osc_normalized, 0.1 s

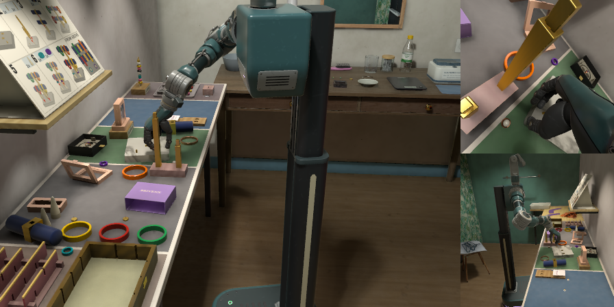R 346 -215 60, -17 -1 -99, 98 7 -17, 22, tips 15 29 124, 23 66 125, 6 66 125, -10 40 65, -22 39 59. Base. Camera 302 1243 707, -12 -90 -42, -99 13 0

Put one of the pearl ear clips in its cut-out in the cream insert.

[-0.061, 0.028, -0.046, -0.011, -0.058, -0.011, 0.46, 0.000, 0.000, 0.000, 0.000, 0.000, 0.000, 0.000, 0.000, 0.000, 0.000, 0.000, 0.000, 0.000, 0.000, 0.000, 0.000, 0.000, 0.000]
